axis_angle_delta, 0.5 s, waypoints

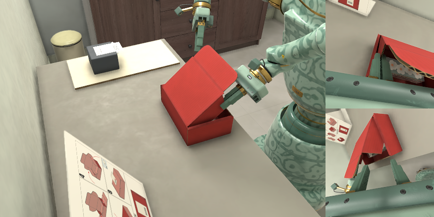R 519 -169 171, 35 65 -67, -19 -65 -73, 50. L 563 106 125, 82 1 -57, 6 -100 7, 1. Base. Camera 952 689 703, -24 -72 -66, -94 34 -3

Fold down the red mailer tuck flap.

right position: 1.3 0.8 2.2; rotation: 0.81 0.57 0.14 48.7; gripper: 5.3
left position: 0.0 0.1 -0.6; rotation: 0.01 1.00 -0.05 2.5; gripper: 0.0
base: 0.0 0.0 0.0
